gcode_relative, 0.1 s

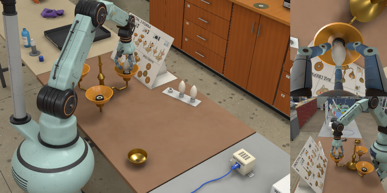R 523 186 137, -1 0 -100, 9 100 0, 43, tips 0 -29 146, 26 15 146, -26 15 146. Base. Camera -629 -1047 1150, 59 56 -58, 69 -72 0

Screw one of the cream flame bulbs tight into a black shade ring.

G91 G1 X0.0 Y0.0 Z0.0 A0.0 B0.0 C11.1 S43.2
